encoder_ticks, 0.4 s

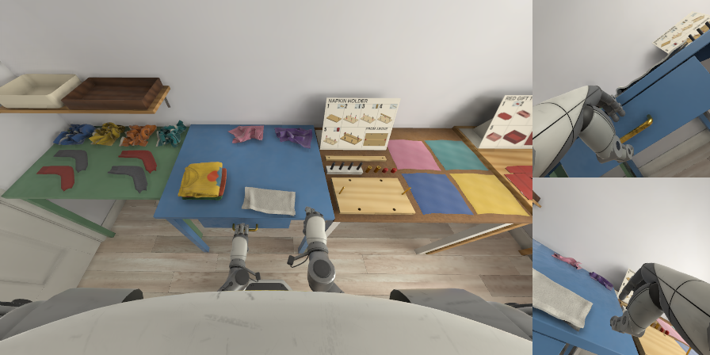R joints -20 24 -43 107 -82 -45 101, 417 -161 902, 65 -2 -76, 76 -11 65, 21, tips 14 25 134, 16 77 135, 7 47 80, -11 43 71. L joints -17 12 -45 89 79 41 -70, 406 100 722, 68 0 -73, -73 0 -68, 54, tips 13 -15 134, 25 -88 136, 6 -85 135, -11 -85 131. Torso joints 888. Base. Head 0 54. Camera 124 0 1577, 59 0 -81, 0 -100 0
1816,2326,1557,3268,1115,1535,3192,21,14,25,134,16,77,135,7,47,80,-11,43,71,1860,2184,1540,3060,2943,2520,1256,54,13,-15,134,25,-88,136,6,-85,135,-11,-85,131,888,0,0,2048,2049,2663

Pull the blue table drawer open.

1816,2326,1557,3268,1115,1535,3192,21,15,25,134,17,76,135,7,47,80,-11,44,70,1867,2182,1543,3050,2946,2517,1259,42,14,-22,134,24,-78,136,6,-79,135,-11,-79,131,888,0,0,2048,2048,2663
